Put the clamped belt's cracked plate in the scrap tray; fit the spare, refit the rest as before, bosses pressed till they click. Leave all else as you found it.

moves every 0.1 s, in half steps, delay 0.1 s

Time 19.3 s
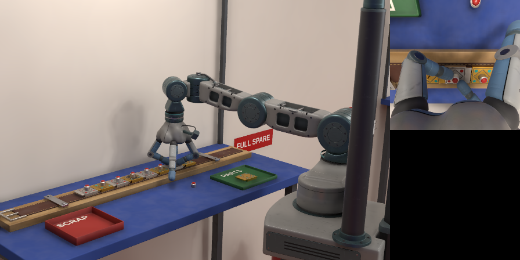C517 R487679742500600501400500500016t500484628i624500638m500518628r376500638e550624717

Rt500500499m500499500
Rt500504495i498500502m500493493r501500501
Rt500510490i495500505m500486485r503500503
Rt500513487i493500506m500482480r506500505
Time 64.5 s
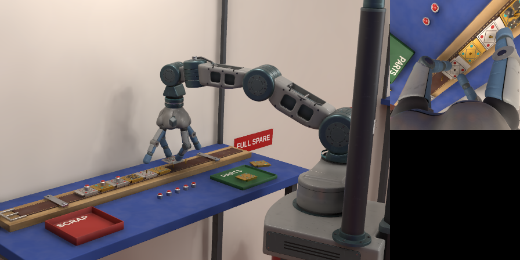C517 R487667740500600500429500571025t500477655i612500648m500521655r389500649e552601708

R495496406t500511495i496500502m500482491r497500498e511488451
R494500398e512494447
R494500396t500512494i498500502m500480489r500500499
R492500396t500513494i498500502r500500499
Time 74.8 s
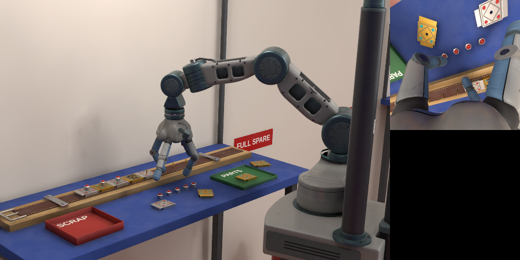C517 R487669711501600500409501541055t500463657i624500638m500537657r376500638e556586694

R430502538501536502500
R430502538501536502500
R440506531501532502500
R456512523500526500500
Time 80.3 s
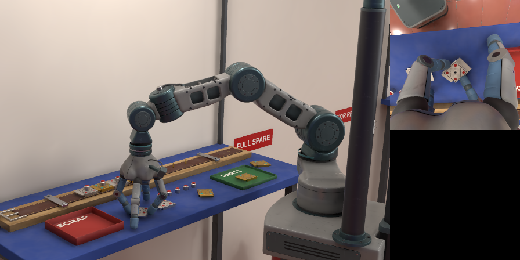C517 R468680658500600500400500509037t500473656i598500656m500529657r403500656e535594673

hold
R500502500t500511496m500480491
Rt500501500m500501500
Rt500498500m500502500
R500500500t500496500m500504500
R500486500t500496500m500504500
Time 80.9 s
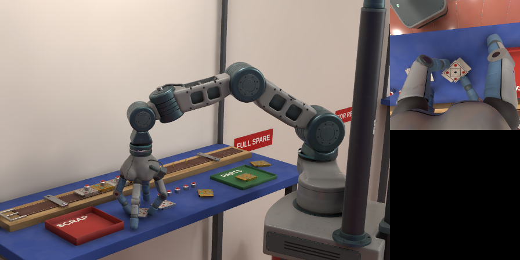C517 R468680658499600500400499509041t500472656i598500656m500531657r403500656e535594673

R501470502e507492502
R500460506500506500500t500497500i511500494r489500494e507492504
R499458517500514500500t500496500i515500491m500502500r485500492
R491460542500522500500t500497501i518500488r485500491
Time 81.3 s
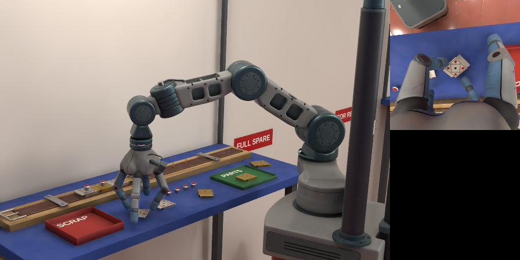C517 R468675659499600500401499511049t500467656i600500655m500535657r401500655e537592674

R486464570500528500500t500498501i514500490r484500488
R483476588500532500500t500499501i511500491r488500490
R481488597500532500500t500499500i508500494r492500494
R480498599500534500500i505500496m500501501r497500498
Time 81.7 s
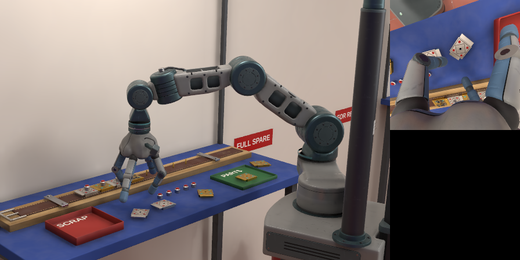C517 R465668672499600500405499530053t500464657i619500643m500536657r381500642e537590680

R480500601500534500500r498500499e484518546
R482500600500534500500i501500499r498500498e483522544
R482500599500532500500
R482502592500530500500
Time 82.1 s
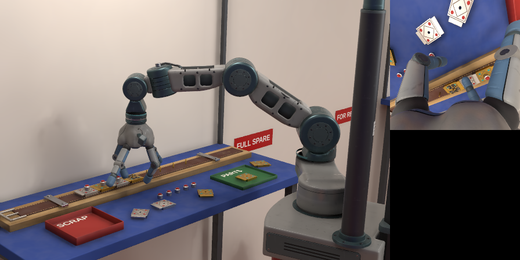C517 R461668693500600500415500552055t500463657i624500638m500537658r377500639e533594689

R483506581500528500500
R487512558502522501500
R493520535502514501500
R498524515501508502500
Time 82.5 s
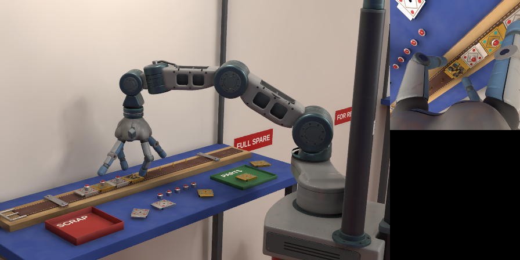C517 R458669710500600500427500568055t500463657i624500638m500538658r376500638e529597697

R499524504
R500520500500500500500
R499512498
R500506500
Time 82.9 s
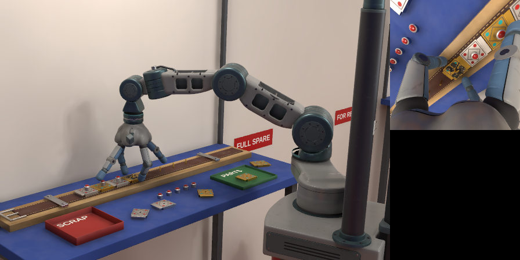C517 R458674712499600500430500571055t500463657i624500638m500537658r376500638e528599698

hold
hold
hold
Rt500504500m500494499
hold
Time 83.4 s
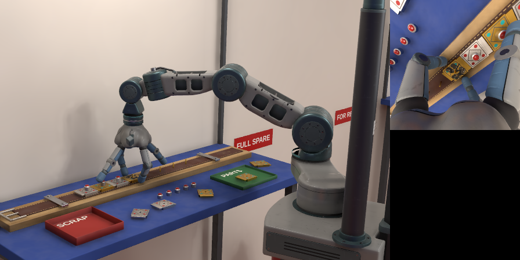C517 R458674712499600500429500571055t500463657i624500638m500537658r376500638e528599698

Rt500504500m500494500
Rt500504500m500495500
Rt500504500m500496500
Rt500504500m500495500
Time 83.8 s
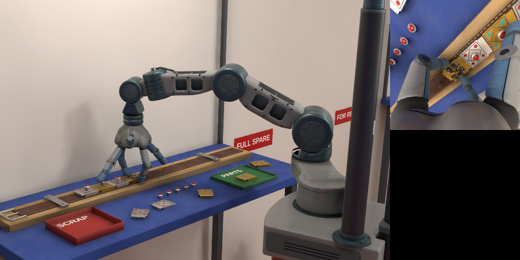C517 R458674712499600500429500571042t500469657i624500638m500530657r376500638e528599698

Rt500501500m500499500
Rt500509496i498500501m500485494r502500502
Rt500518491i495500504m500471485r504500504
Rt500524487i493500506m500463477r507500506
Rt500520490i493500505m500468481r507500505
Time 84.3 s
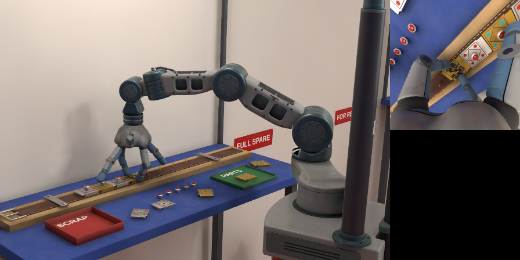C517 R458674712499600500429499571025t500477654i622500640m500521654r379500640e528599698

Ri493500505r507500505
R502500499t500517492i493500505m500472483r507500505
R502492499t500518491m500471482r507500505
R502480499i493500505r507500505
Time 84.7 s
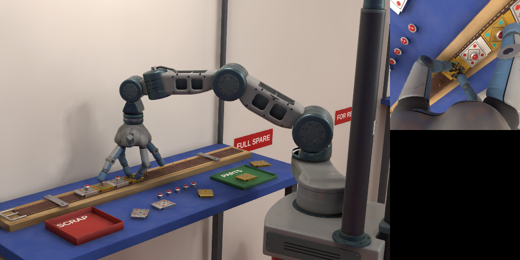C517 R458673712499600500429499571025t500477654i619500642m500521655r385500645e528599698

R500468500i493500505m500470481r507500505
R497464490i493500505r507500504e503494495
R494468477i494500504r507500504
R487478454i494500504r508500504
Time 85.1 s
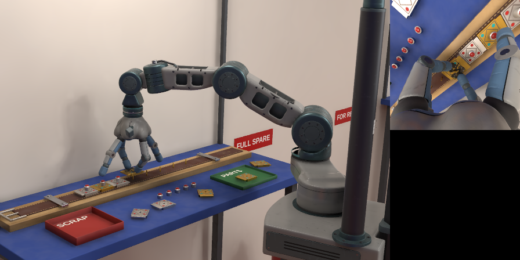C517 R457667711499600500429500571025t500477654i611500648m500522655r394500651e529597698

R478488427i494500504r507500504
R472494406i494500504r506500503
R470498400i494500503e474504453
R470500398i493500504e476508453
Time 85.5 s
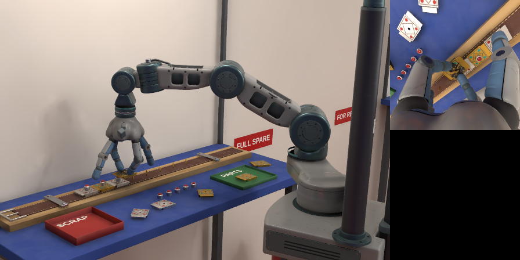C517 R453665695499600500429500571025t500477654i604500652m500522655r402500655e526596691

R470500398e470508452
R469498397e470504450
R470500398e465510450
R470500398e467510449
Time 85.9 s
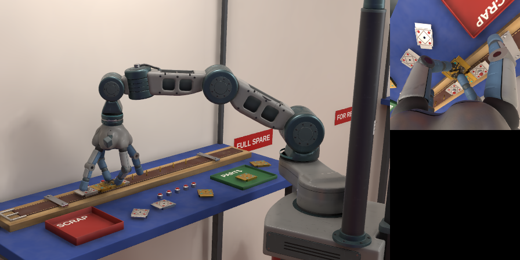C517 R446665673499600500429500571025t500477654i598500656m500522655r402500656e519597681

R470498398e465514448
R471500398
R470502398
R471506404
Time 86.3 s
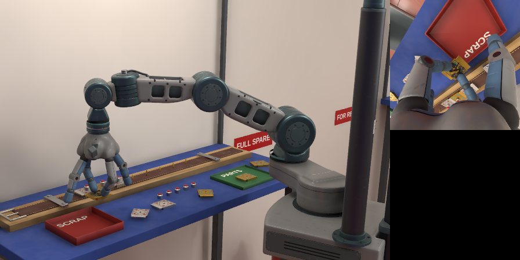C517 R440665652500600500429500571025t500477654i598500656m500522655r403500656e511600669

R474512414
R482518435
R488522458e487520475
R492522479e492518488
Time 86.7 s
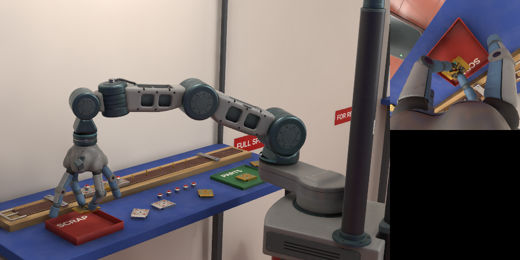C517 R435668635500600500429500571025t500477654i598500656m500522655r403500656e504603658

R498520492e495514495
R499512498
hold
hold
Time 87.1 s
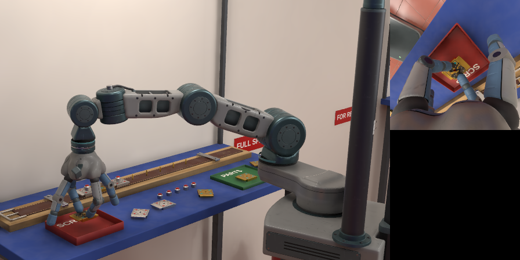C517 R434671633499600500429500571025t500477654i598500656m500522655r403500656e503606656

hold
R500508500
R500518500
R500524500
R500522500
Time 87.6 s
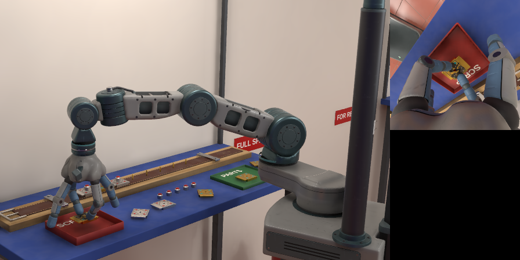C517 R434673633499600500429500571025t500477654i598500656m500522655r403500656e503606656

R501518502
R500514500
R500510500
R500506500
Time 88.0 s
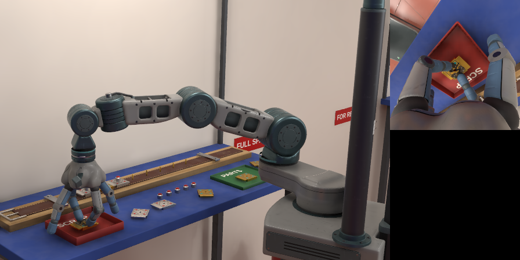C517 R434677633499600500429500571025t500477654i598500656m500522655r403500656e503608657

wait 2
R500500500
hold
Rm500471482
R500500500t500510495i506500497m500480489r493500497
R500502500t500496500i515500491m500500498r482500490
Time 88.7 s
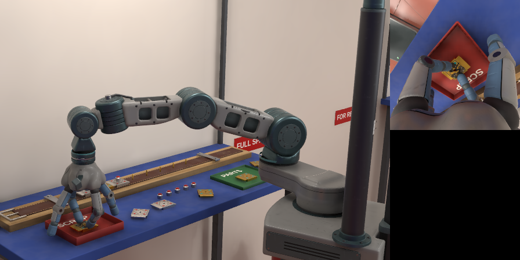C517 R434678633499600500429500571025t500477654i598500656m500522655r403500656e503608656

Rt500486503i520500487m500514502r480500488
Rt500485503i518500488m500518503r484500489
R500492500t500485504i512500491r491500493
R500482500t500495502i508500493m500507502r493500494
